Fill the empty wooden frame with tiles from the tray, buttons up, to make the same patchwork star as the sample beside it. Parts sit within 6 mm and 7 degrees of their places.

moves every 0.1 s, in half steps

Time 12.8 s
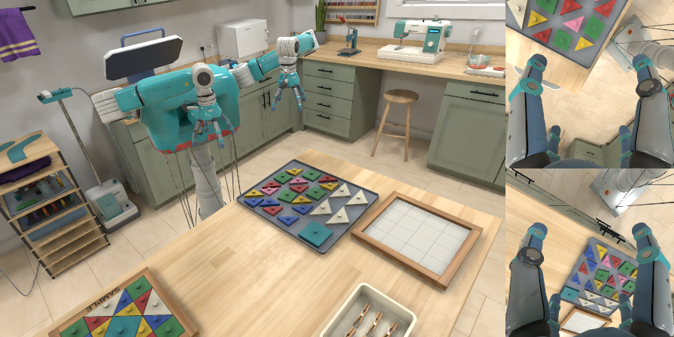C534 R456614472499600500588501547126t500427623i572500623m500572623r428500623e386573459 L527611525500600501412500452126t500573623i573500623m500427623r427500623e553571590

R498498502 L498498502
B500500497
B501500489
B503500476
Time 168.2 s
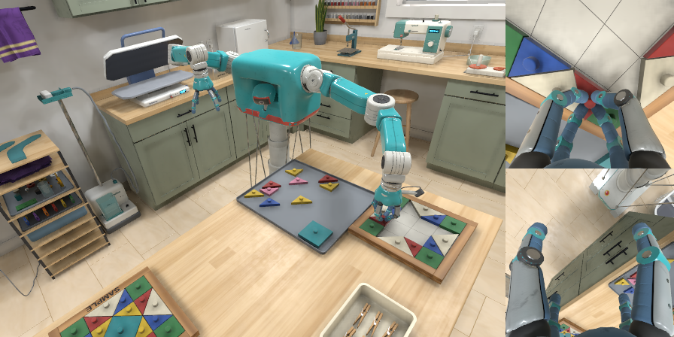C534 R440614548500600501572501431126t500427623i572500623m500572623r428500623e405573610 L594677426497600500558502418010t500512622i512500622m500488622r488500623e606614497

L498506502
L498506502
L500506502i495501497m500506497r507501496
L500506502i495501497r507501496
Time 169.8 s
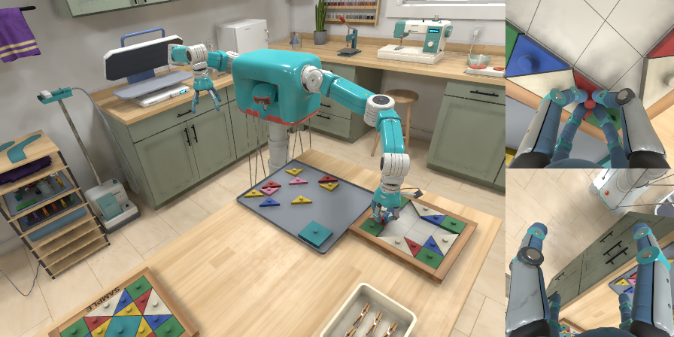C534 R440614548500600501572501431126t500427623i572500623m500572623r428500623e405573610 L593678426497600500558502418014t500514622i513500622m500486622r486500622e606615497

L502470502t500503500m500496500r496500500
L494464513t500503501i504500501m500496500r496500500
L485462531500498500500t500503501i503500501
L478464552i503500501m500498501r498500501
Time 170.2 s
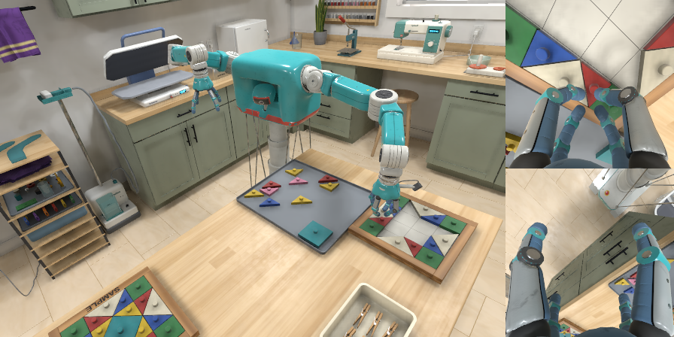C534 R440614548500600501572501431126t500427623i572500623m500572623r428500623e405573610 L592672429498600500558502419022t500518622i517500622m500482622r482500622e610609499

L469470570500498500500m500498501
L463480583500498500500
L460488590
L458492592500498502500
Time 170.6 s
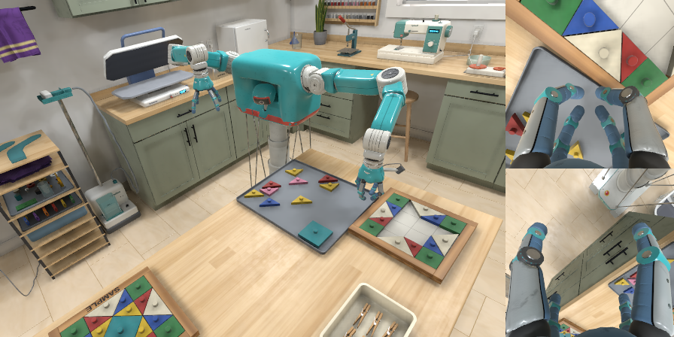C534 R440614548500600501572501431126t500427623i572500623m500572623r428500623e405573610 L584667446499600499559500419025t500519623i519500623m500481623r481500623e618591507

L455496595
L455498595502498500500
L458498592
L458496592
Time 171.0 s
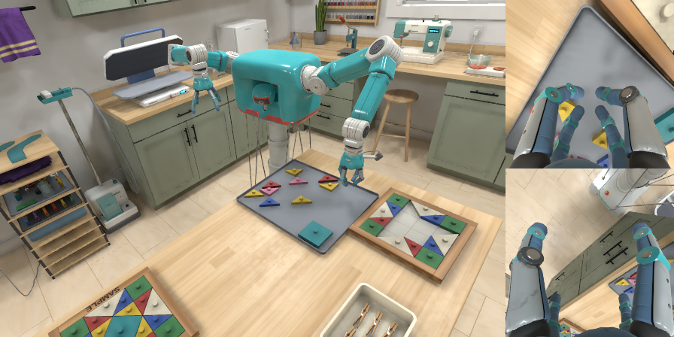C534 R440614548500600501572501431126t500427623i572500623m500572623r428500623e405573610 L574668467500600500560500420025t500519623i519500623m500480623r481500623e608567510

L458496592500498502500
L458500588e471464511
L461504581502498500500
L470508566
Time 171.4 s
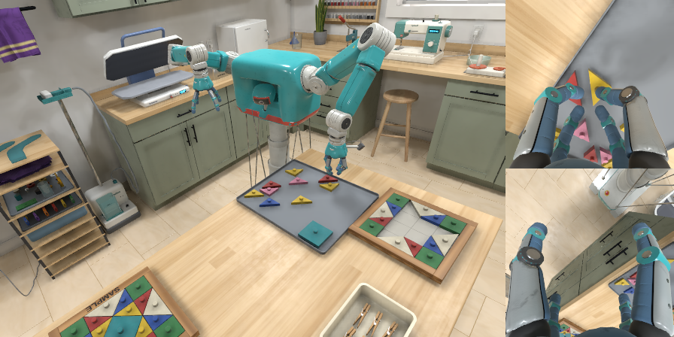C534 R440614548500600501572501431126t500427623i572500623m500572623r428500623e405573610 L565668486500600500562500421025t500519623i519500623m500480623r481500623e601558513

L478512550e485498492
L487508531e497506492
L496502511e501506496
hold
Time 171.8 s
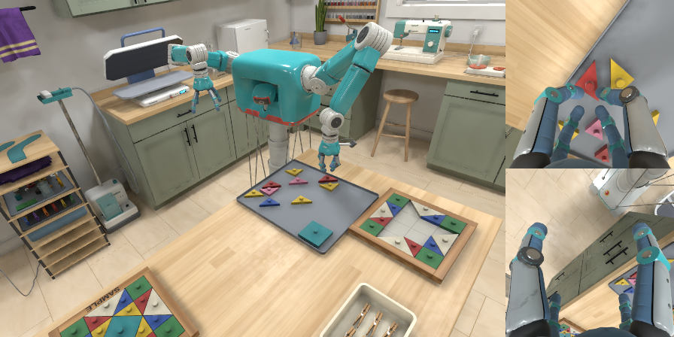C534 R440614548500600501572501431126t500427623i572500623m500572623r428500623e405573610 L562670493500600500562500421025t500519623i519500623m500480623r481500623e599557512

hold
hold
hold
L502516502
L504534501
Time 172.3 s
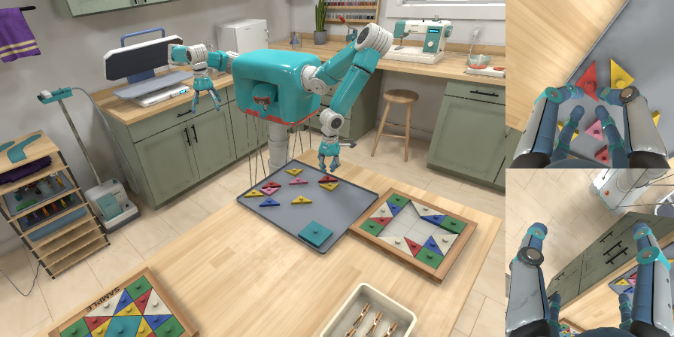C534 R440614548500600501572501431126t500427623i572500623m500572623r428500623e405573610 L562672493500600500562500421025t500519623i519500623m500480623r481500623e599559511

L504538499500498500500
L502532500t500497501i497500501m500504500r505500500
L500522502t500496501i496500501m500505500r506500500
L500514502t500496500m500505500
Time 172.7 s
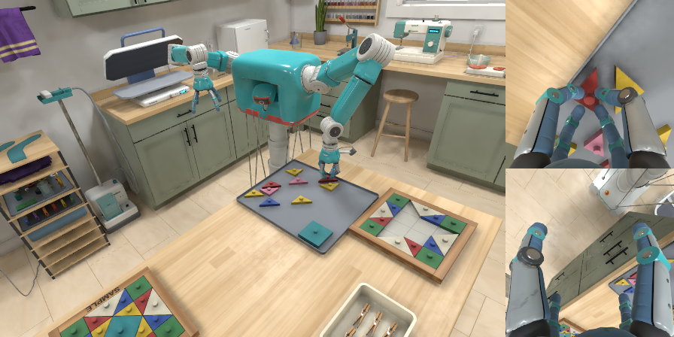C534 R440614548500600501572501431126t500427623i572500623m500572623r428500623e405573610 L562680493500600500562500422021t500517623i518500624m500483623r483500624e600566506

L500508502t500494500i494500500m500505500r506500500
Lt500498499i498500499m500502499r502500499
L502500500t500495498i493500497m500506497r507500497
L502498500t500493496i489500494m500511494r511500494
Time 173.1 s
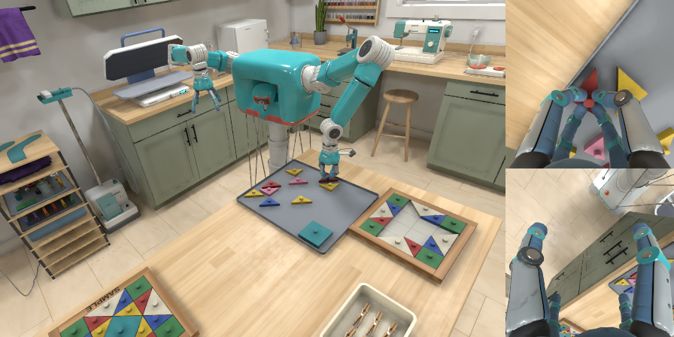C534 R440614548500600501572501431126t500427623i572500623m500572623r428500623e405573610 L562681493500600500562500422013t500513623i513500623m500487623r488500623e600567505

L500486500t500495497i491500495m500509496r509500495
L500474502i492500496
L500460502t500496498m500507497
L504452499r508500496
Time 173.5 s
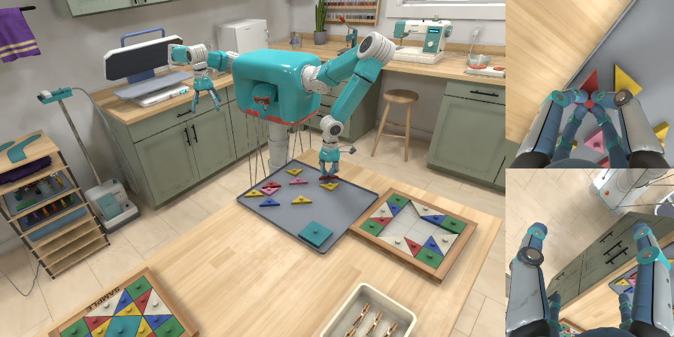C534 R440614548500600501572501431126t500427623i572500623m500572623r428500623e405573610 L562676493500600500562500422010t500512622i512500622m500488622r489500622e600563508

L513458490500490498500
L525468480500478498500
L538474470500468500500
L548478460500464500500
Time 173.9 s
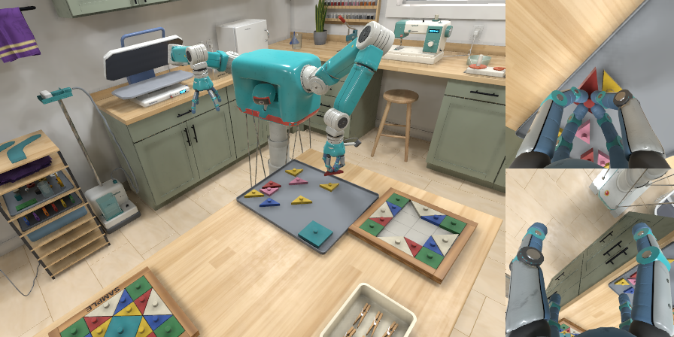C534 R440614548500600501572501431126t500427623i572500623m500572623r428500623e405573610 L567669488500600500573500432010t500512622i512500622m500488622r489500622e601557514

L555484454500462500500
L557490452500462500500
L559496450500462500500
L559498450500462498500
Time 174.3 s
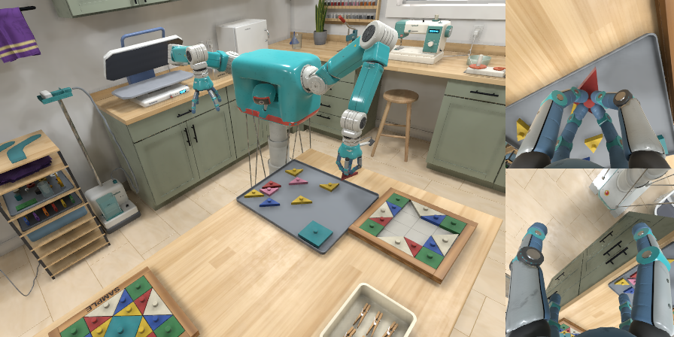C534 R440614548500600501572501431126t500427623i572500623m500572623r428500623e405573610 L579667478500600500590500456010t500512622i512500622m500488622r489500622e605557516

L559498450500462498500
L559498452500462500500
L559498450498462500500
L559498450498462498500
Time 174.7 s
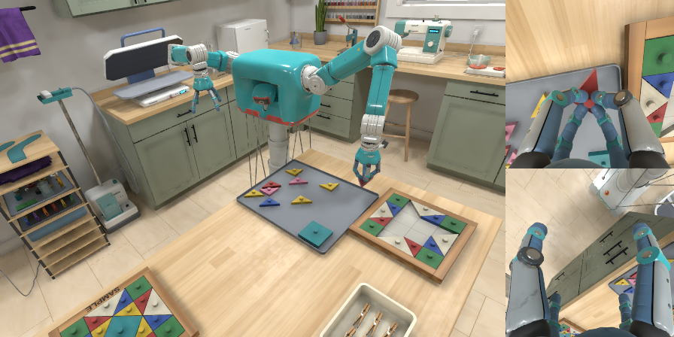C534 R440614548500600501572501431126t500427623i572500623m500572623r428500623e405573610 L592667466499600500599501484010t500512622i512500622m500488622r489500622e608562514

L561498452500462498500
L559498452500462500500
L559498450500462500500
L559500450500462500500
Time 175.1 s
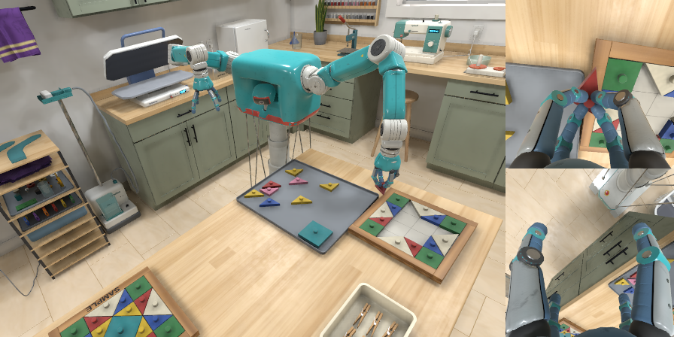C534 R440614548500600501572501431126t500427623i572500623m500572623r428500623e405573610 L605667455500600500599500514010t500512622i512500622m500488622r489500622e612569512

L559502450500462500500
L557504450498462500500
L551508453498462498500
L546512458498462498500
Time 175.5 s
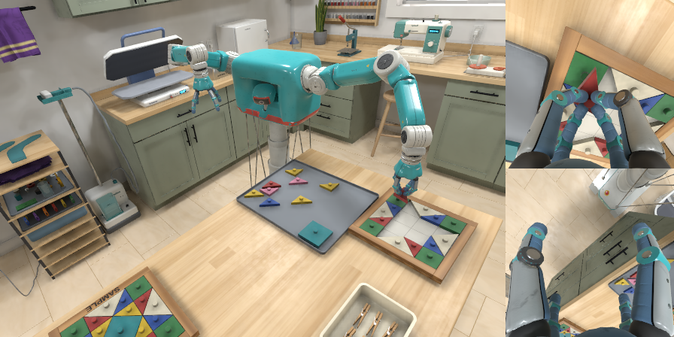C534 R440614548500600501572501431126t500427623i572500623m500572623r428500623e405573610 L617668444499600500591501542010t500512622i512500622m500488622r489500622e617583509

L538514470500466500500
L525516480500474500500
L513518490498484500500
L504518497
